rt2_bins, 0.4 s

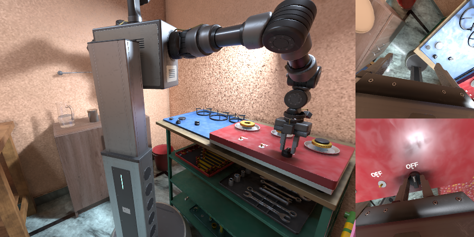R 42 -683 108, 0 0 -100, -52 -86 0, 29. L 584 187 392, 0 0 -100, 0 -100 0, 110. Base. Camera -677 -492 436, 89 36 -30, 37 -93 -2

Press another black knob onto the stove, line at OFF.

0 140 141 151 128 128 127 189 128 128 128 128 128 128 0 128 128 128
